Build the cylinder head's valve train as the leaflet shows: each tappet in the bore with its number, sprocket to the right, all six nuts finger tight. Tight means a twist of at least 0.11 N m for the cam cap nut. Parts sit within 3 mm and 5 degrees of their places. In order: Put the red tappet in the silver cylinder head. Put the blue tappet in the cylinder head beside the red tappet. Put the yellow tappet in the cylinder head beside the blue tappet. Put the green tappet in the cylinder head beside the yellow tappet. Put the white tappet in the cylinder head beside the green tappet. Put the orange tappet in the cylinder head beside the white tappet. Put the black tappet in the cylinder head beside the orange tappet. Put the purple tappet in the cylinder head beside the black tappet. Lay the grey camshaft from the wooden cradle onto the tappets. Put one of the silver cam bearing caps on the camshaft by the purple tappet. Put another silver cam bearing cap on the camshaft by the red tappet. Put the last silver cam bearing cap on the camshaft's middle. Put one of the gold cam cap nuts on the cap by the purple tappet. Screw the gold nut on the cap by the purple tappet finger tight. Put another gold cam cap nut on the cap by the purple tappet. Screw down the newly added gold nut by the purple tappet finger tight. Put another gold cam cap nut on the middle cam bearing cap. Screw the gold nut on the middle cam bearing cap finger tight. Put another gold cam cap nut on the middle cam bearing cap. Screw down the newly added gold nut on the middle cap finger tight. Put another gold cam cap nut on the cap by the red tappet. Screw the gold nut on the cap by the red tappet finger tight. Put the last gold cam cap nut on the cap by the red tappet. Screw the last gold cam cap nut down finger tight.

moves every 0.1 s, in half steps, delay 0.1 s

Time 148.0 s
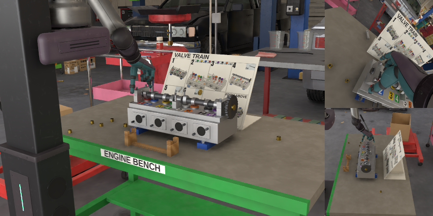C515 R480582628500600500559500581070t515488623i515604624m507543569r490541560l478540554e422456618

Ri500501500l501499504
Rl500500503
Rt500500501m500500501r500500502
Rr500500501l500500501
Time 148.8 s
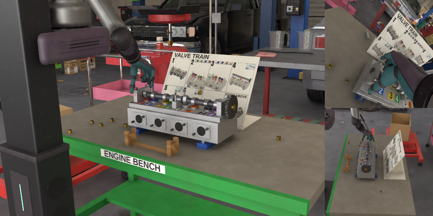C515 R480582628500600500559500581072t515487623i515606624m507543574r490540566l478539559e422456618

R491458505500498500500
R478462514500496500500
R454486531499492497500
R432512547497488496500
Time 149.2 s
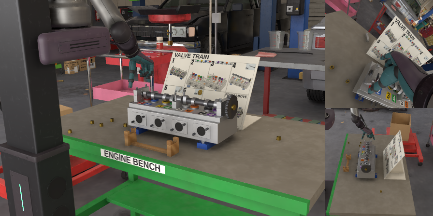C515 R478576630500600500558500581072t515487623i515606624m507543574r490540566l478539559e421450615

R431536573496482494500e428538500
R445550593495478491500
R475556617494474490500
R502558635495470488500
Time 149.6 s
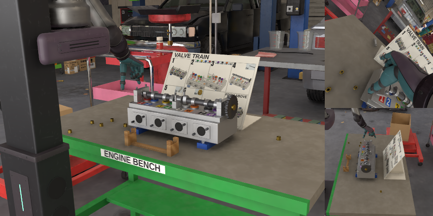C515 R468582642504600498549500587072t515487623i515606624m507543574r490540566l478539559e411453614

R528556646495468488500
R545554647495466487500e568570538
R562552645498464486500
R572550638498464486500
